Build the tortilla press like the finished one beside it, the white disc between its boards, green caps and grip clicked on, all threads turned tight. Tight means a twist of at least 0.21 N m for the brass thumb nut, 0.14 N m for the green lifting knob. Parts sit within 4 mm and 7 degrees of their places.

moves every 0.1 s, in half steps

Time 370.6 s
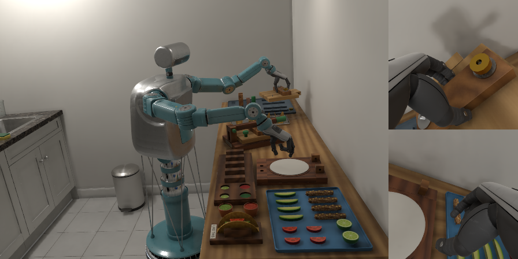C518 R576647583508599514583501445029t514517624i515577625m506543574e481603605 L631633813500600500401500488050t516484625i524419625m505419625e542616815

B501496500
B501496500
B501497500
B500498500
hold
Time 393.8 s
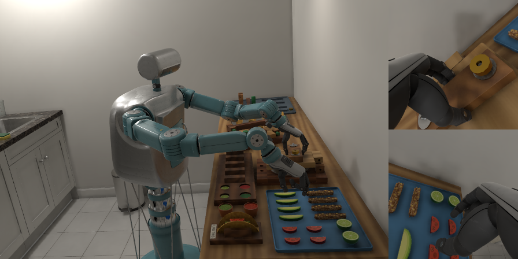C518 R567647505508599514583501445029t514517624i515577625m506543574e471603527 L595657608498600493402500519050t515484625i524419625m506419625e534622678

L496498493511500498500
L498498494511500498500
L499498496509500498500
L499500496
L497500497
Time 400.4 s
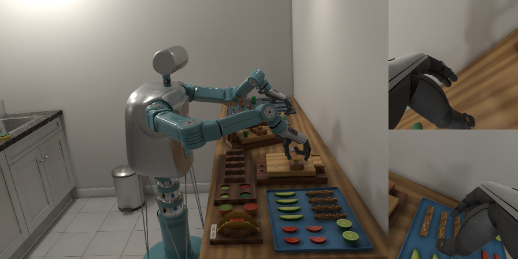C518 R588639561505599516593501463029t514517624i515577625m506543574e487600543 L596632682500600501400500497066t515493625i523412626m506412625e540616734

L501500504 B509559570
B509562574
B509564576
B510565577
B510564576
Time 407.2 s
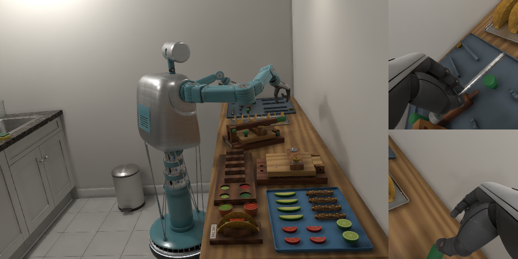C518 R613632739495599516597500526029t515517624i515577625m506543574e552598665 L568652878517598498402517512002t516460624i523443625m507444625e468624871

R489494494 L500402500
L502416499
L502438499
L500464500
L500486500
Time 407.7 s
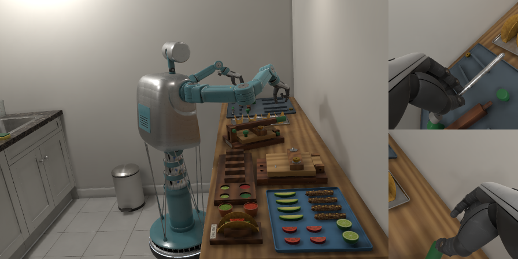C518 R613631738495599516597501526029t515517624i515577625m506543574e551598664 L568635878517598498402517512002t516460624i523443625m507444625e471616872

L500496500
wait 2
B500498498
B499493493
L502500499 B498486485
B497478477
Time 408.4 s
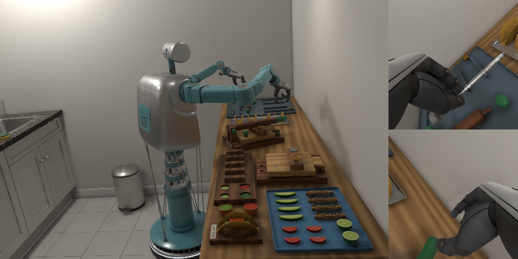C518 R613631732495599515597501524029t515517624i515577625m506543574e550598659 L572635873517598497403518514002t516460624i523443625m507444625e475615869

B496470469
B494464462
B493458455
B492452449
B491447444
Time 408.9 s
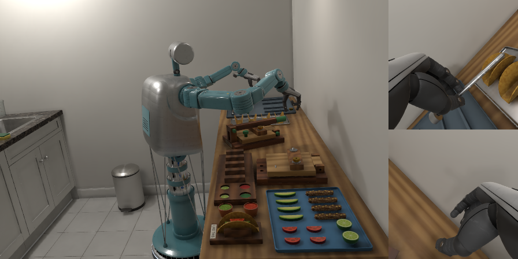C518 R615631685498599516600501508029t515517624i515577625m506543574e542598623 L597635831517598494406517530002t516460624i523443625m507444625e500615842

B490443439
B489439435
B488436432
L499498498502500499500 B487434430
B487432428
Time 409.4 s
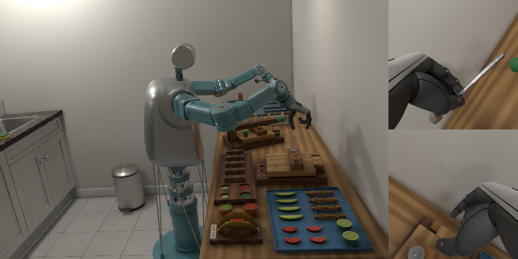C518 R603632610502599516598501483029t515517624i515577625m506543574e515598569 L622635756515598491417517552002t516460624i523443625m507444625e530615791

B487432427
B487432427
B487433428
B487434429
B488437432
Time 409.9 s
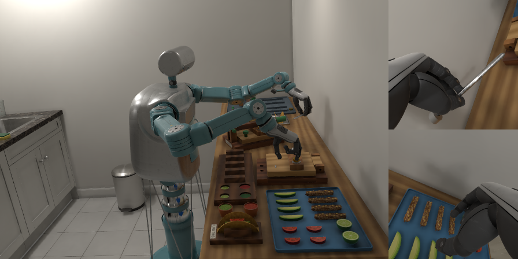C518 R567632534506599515590501456029t515517624i515577625m506543574e472598519 L626635669512599487435517574002t516460624i523443625m507444625e548615728

B489440436
B490444441
B491449446
B492455451
B494460457
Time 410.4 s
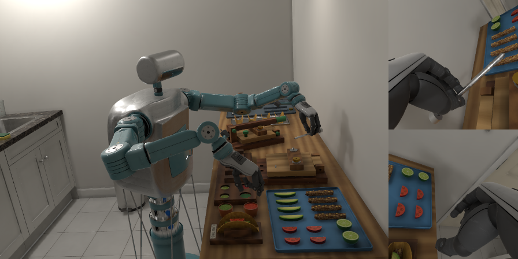C518 R524632483510599514578501437029t515517624i515577625m506543574e428598489 L611635601509599485453517586002t516460624i523443625m507444625e549615677

B495466464
B496473471
B497480479
B498488487
B499495495
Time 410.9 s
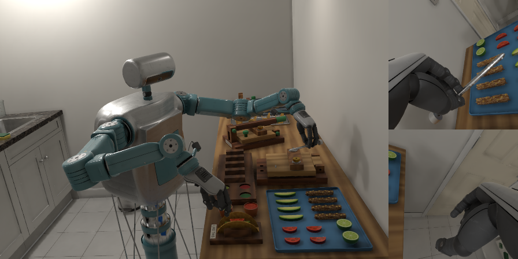C518 R501632463511599513571501429029t515517624i515577625m506543574e406598479 L599635572507598484462517591002t516460624i523443625m507444625e545615653

hold
hold
Lt501483494
hold
hold
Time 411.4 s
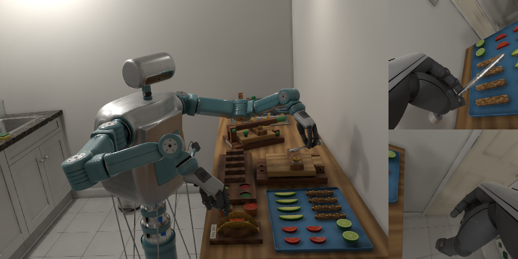C518 R501631463511599512571501429029t515517624i515577625m506543574e406598479 L600635572507598484462518591002t515461624i523444625m507444625e545615653

hold
L507500520500492500500
L514500543500484500500
L522498571500474500500
L528498587500466500500
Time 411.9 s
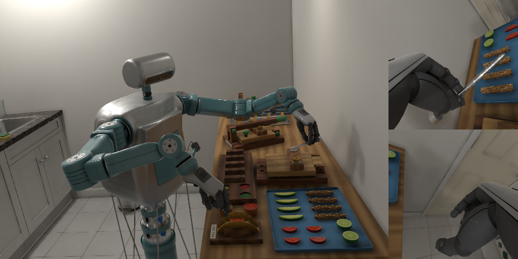C518 R501631463511599512571501429029t515517624i515577625m506543574e406598479 L603635583510598485449518584002t515461624i523444625m507444625e545617660

L532500594500464500500
L532500597498464501500
L533500599498462501500
L533500599500462500500
L533498599503462500500
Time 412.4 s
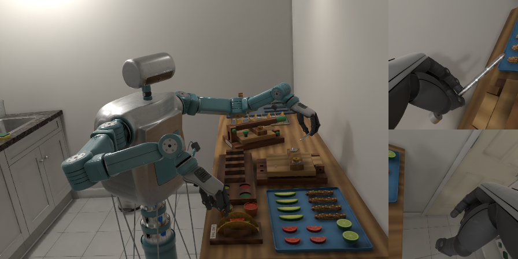C518 R501631463511599512571501429029t515517624i515577625m506543574e406598479 L612635609514598489424518562002t515461624i523444625m507444625e542618677

L533498599501462502500
L533500599500462500500e486488547
L533502599500462500500
L533502596500462500500
L532510594500464500500
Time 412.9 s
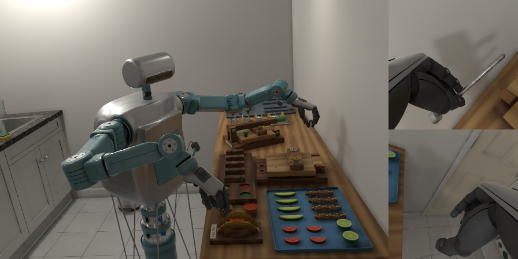C518 R501631463511599512571501429029t515517624i515577625m506543574e406598479 L621635635516598494407517532002t515461624i523444625m507444625e538616689

L529536581500468500500
L523562565502474499500
L513586539503484500500
L506598516
L500600503
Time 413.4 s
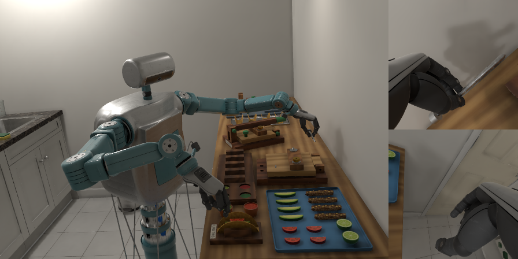C518 R501631463511599512571501429029t515517624i515577625m506543574e406598479 L626656647517599497403517516002t515461624i523444625m507444625e535621694

L500590500
L500570500
L499548498e497512500
L499524498
hold
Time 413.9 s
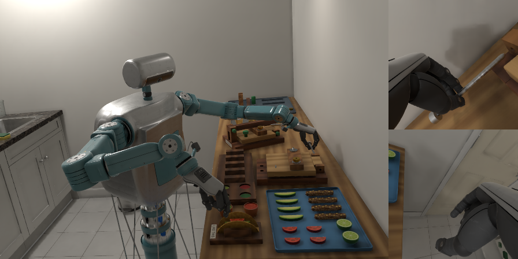C518 R501631463511599512571501429029t515517624i515577625m506543574e406598479 L626669647517599497403517517002t515461624i523444625m507444625e533626693

L500498500
hold
hold
L500500494
L501502492504502499500
L499502490
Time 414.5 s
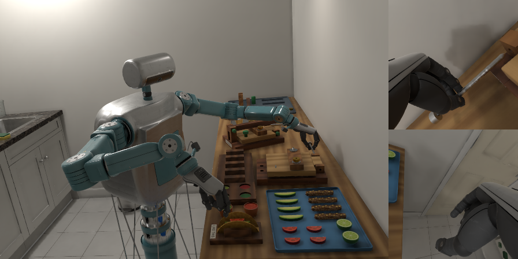C518 R501631463511599512571501429029t515517624i515577625m506543574e406598479 L626670646517598499403517518002t515461624i523444625m507444625e534626692

L501502492504502499500
L500500494
hold
hold
L499498493
L497498484
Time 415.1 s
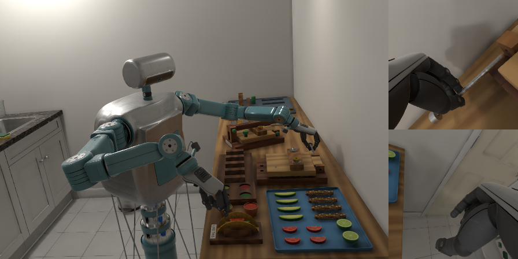C518 R501631463511599512571501429029t515517624i515577625m506543574e406598479 L626670644518598500403517518002t515461624i523444625m507444625e534627691

L496500480
L495500483
hold
L500498497
hold
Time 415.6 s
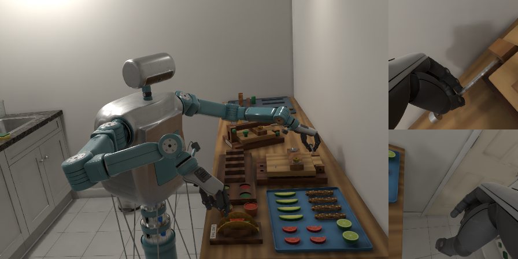C518 R501631463511599512571501429029t515517624i515577625m506543574e406598479 L625670641518598500403517519002t515461624i523444625m507444625e534627690

hold
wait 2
L498500489
L496500480
L496500474t502482493i499509497
L496498477
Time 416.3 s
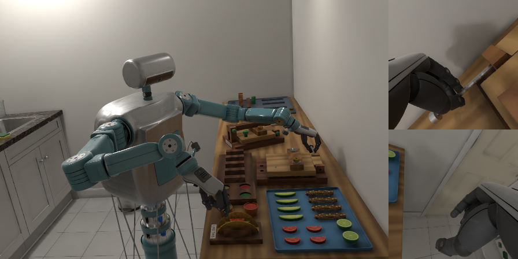C518 R501631463511599512571501429029t515517624i515577625m506543574e406598479 L624670637518598500403517518002t515461624i524444625m507444625e535628688

L498498486
hold
hold
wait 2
L497500487
L493500474
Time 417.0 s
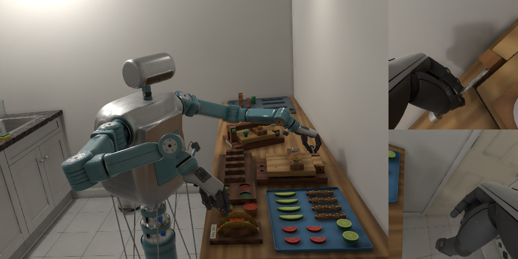C518 R501631463511599512571501429029t515517624i515577625m506543574e406598479 L624670635518598500403517518002t516461624i524444625m507444625e535629686

L494500468
L496500474
L497500484
L499498496
hold
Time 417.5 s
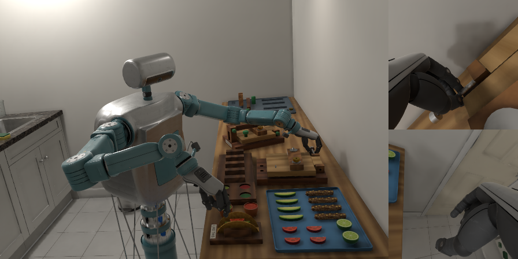C518 R501631463511599512571501429029t515517624i515577625m506543574e406598479 L623670630518598500403517518002t516461624i524444625m507444625e536630683

hold
hold
hold
L501500502
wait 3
Lt501491497i499505498m499504498
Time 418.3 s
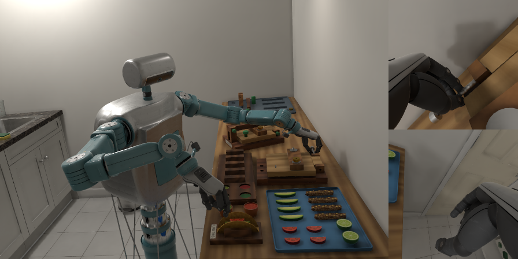C518 R501631463511599512571501429029t515517624i515577625m506543574e406598479 L623670630518598500403517518002t516461624i524444625m507444625e536630683

Lt500499500i500501500m500501500
Lt500501500i500499500m500499500
Lt500501500i500498500m500498500
Lt500501500i500498500m500498500
Lt500502500i500497500m500497500
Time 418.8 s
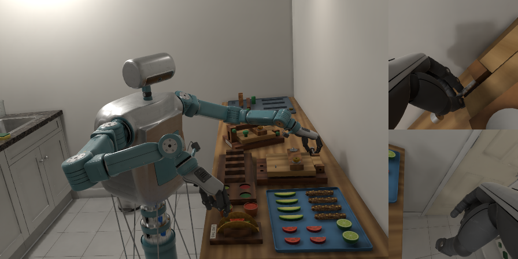C518 R501631463511599512571501429029t515517624i515577625m506543574e406598479 L623670630518598500403517518007t516464625i525442626m506441625e536630683

Lt500509499i500492500m500492500
Li499494500m500494500
hold
Lt500502500
hold
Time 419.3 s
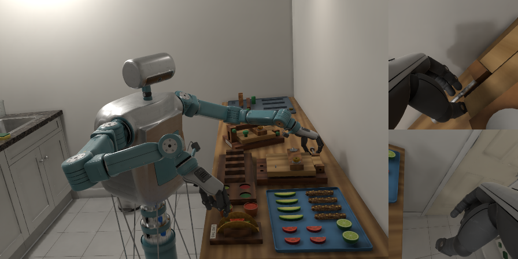C518 R501631463511599512571501429029t515517624i515577625m506543574e406598479 L623670630518598500403517518022t515472624i524435626m506435625e536630683

hold
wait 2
L500478500
L502458506497500503500
L508460533481494511500
L513478563463486522500
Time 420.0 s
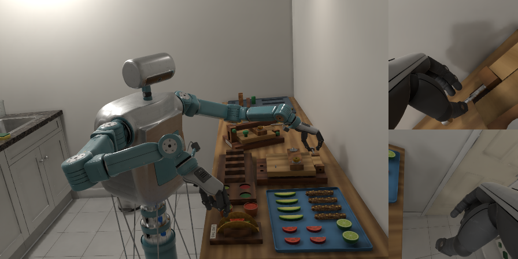C518 R501631463511599512571501429029t515517624i515577625m506543574e406598479 L624663632514599495402515516021t516472624i524435626m506435625e537627685

L517492583450482531500
L518502590445480532500
L518518590445480532500
L516532579451482529500
L509542543466488519500
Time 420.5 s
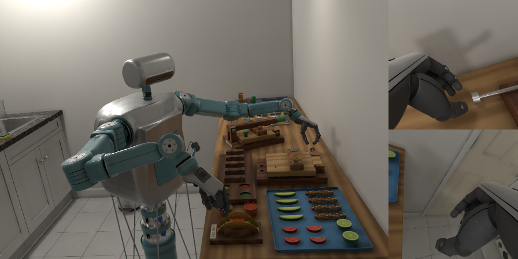C518 R501631463511599512571501429029t515517624i515577625m506543574e406598479 L627665653492587451401489498021t516472624i524435626m506435625e536625689

L501540507485494508500
L499526496497498503500
hold
hold
hold
Lt504499500i501495501m500499500
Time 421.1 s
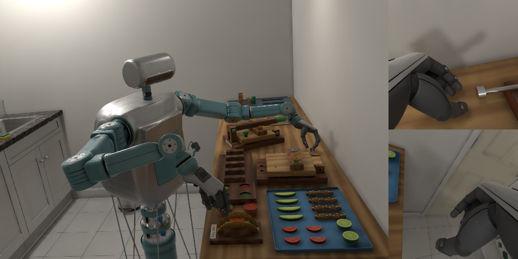C518 R501631463511599512571501429029t515517624i515577625m506543574e406598479 L627671654490583445401485496021t516472624i524435626m506435625e536626687

Lt527487497i502474500m500488503
Lt546468485i503452494m500455503
Lt546450469i502433475m499435493
Lt523442457i501448474m498430477
Lt498452462i499472481m498456477
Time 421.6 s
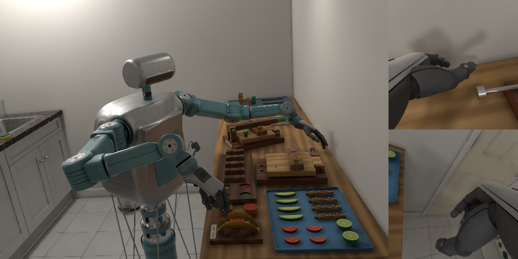C518 R501631463511599512571501429029t515517624i515577625m506543574e406598479 L627671654490583445401485496041t570426598i527369609m506371622e536626687

Lt487470475i499492492
Lt493489490i498502502m499496496
Lt496504504i494520516m499519512
Lt494521512i491552526m499567517
Lt483535513i492579521m501597486
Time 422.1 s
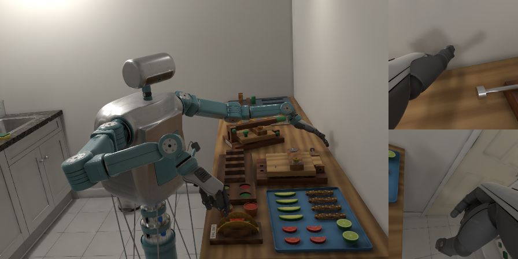C518 R501631463511599512571501429029t515517624i515577625m506543574e406598479 L627671654490583445401485496012t557404581i520380617m504375621e536626687

Lt471545503i496567509m502582458
Lt471539495m503541455
Lt479524494
Lt490510496
Lt497503498i500503499m500500494
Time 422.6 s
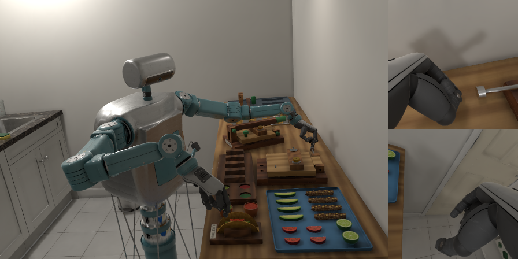C518 R501631463511599512571501429029t515517624i515577625m506543574e406598479 L627671654490583445401485496000t524452582i516446626m506456579e536626687

L499500490t498502499
L496500474t498503499
L494500463i501504499
L494500463
L495500467
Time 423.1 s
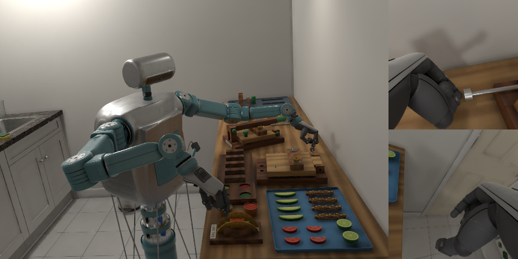C518 R501631463511599512571501429029t515517624i515577625m506543574e406598479 L626671647490583445401485496000t521455581i517450625m506456574e536628686

L495500470
L493498471e500498500
L493498471
L493496471
L495498470
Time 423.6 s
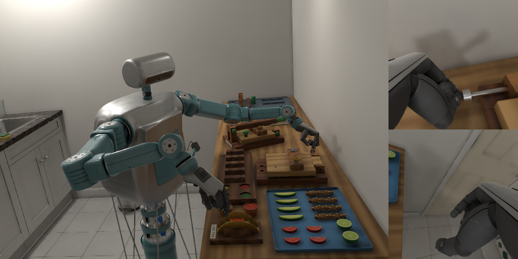C518 R501631463511599512571501429029t515517624i515577625m506543574e406598479 L625670639490583445401485496000t521456581i517452625m506456574e536628686

L496498471
L496498471
L495498473
L495498476
L497500481
